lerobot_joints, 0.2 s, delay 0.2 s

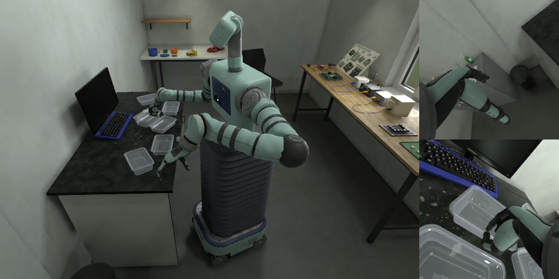R joints -13 35 24 104 43 -82 73, 323 -570 55, 10 11 -99, 51 -86 -4, 0, tips 15 29 90, 16 45 92, 5 37 57. L joints 38 90 -26 134 89 -84 83, 420 300 302, 0 0 -100, -100 0 0, 81, tips 13 10 103, 18 -89 104, 3 -90 105. Torso joints 281. Base. Camera 562 919 881, -33 -75 -57, -91 41 0
{"right_j1.pos": -12.9, "right_j2.pos": 34.6, "right_j3.pos": 24.4, "right_j4.pos": 103.8, "right_j5.pos": 42.7, "right_j6.pos": -81.8, "right_j7.pos": 72.8, "right_grip.pos": 0, "right_thumb_x.pos": 14.6, "right_thumb_y.pos": 29.1, "right_thumb_z.pos": 90.2, "right_index_x.pos": 15.8, "right_index_y.pos": 45.2, "right_index_z.pos": 91.7, "right_middle_x.pos": 5.3, "right_middle_y.pos": 36.8, "right_middle_z.pos": 56.5, "left_j1.pos": 38.0, "left_j2.pos": 90.4, "left_j3.pos": -26.1, "left_j4.pos": 133.5, "left_j5.pos": 88.9, "left_j6.pos": -83.9, "left_j7.pos": 83.3, "left_grip.pos": 100, "left_thumb_x.pos": 12.7, "left_thumb_y.pos": 10.3, "left_thumb_z.pos": 103.3, "left_index_x.pos": 17.8, "left_index_y.pos": -89.0, "left_index_z.pos": 104.3, "left_middle_x.pos": 3.4, "left_middle_y.pos": -89.5, "left_middle_z.pos": 105.2, "t1.pos": 280.7, "forward.pos": 0.0, "left.pos": 0.0, "turn_left.pos": 0.0}

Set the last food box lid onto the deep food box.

{"right_j1.pos": -12.9, "right_j2.pos": 34.6, "right_j3.pos": 24.5, "right_j4.pos": 103.9, "right_j5.pos": 42.7, "right_j6.pos": -81.8, "right_j7.pos": 72.8, "right_grip.pos": 10, "right_thumb_x.pos": 10.4, "right_thumb_y.pos": 20.2, "right_thumb_z.pos": 96.2, "right_index_x.pos": 15.8, "right_index_y.pos": 45.1, "right_index_z.pos": 91.7, "right_middle_x.pos": 5.3, "right_middle_y.pos": 36.8, "right_middle_z.pos": 56.7, "left_j1.pos": 38.0, "left_j2.pos": 90.4, "left_j3.pos": -26.1, "left_j4.pos": 133.5, "left_j5.pos": 88.9, "left_j6.pos": -83.9, "left_j7.pos": 83.3, "left_grip.pos": 100, "left_thumb_x.pos": 12.7, "left_thumb_y.pos": 10.2, "left_thumb_z.pos": 103.3, "left_index_x.pos": 17.8, "left_index_y.pos": -89.0, "left_index_z.pos": 104.3, "left_middle_x.pos": 3.4, "left_middle_y.pos": -89.5, "left_middle_z.pos": 105.3, "t1.pos": 280.7, "forward.pos": 0.0, "left.pos": 0.0, "turn_left.pos": 0.0}
